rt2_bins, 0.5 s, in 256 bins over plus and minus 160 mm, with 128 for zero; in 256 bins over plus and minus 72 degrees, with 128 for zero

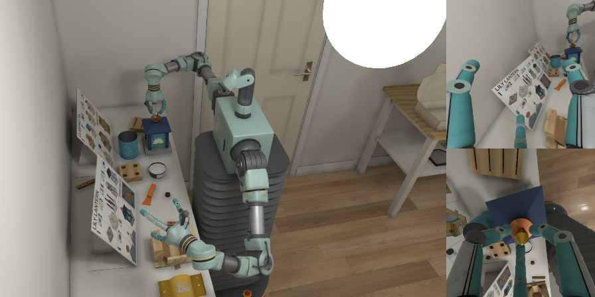R 323 -459 231, -3 1 -100, -74 68 3, 35, tips 0 -26 147, 22 13 147, -22 13 146. L 421 342 368, 49 -87 -7, -84 -50 22, 142, tips 0 82 147, 71 -41 147, -71 -41 147. Base. Camera 534 1266 1491, -25 -72 -65, -96 26 9

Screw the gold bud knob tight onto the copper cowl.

0 128 130 128 128 128 228 193 128 128 128 128 128 128 128 128 128 128 128 128 128 128 128 0 128 128 128 128 128 128 128 128 128 128 128 128
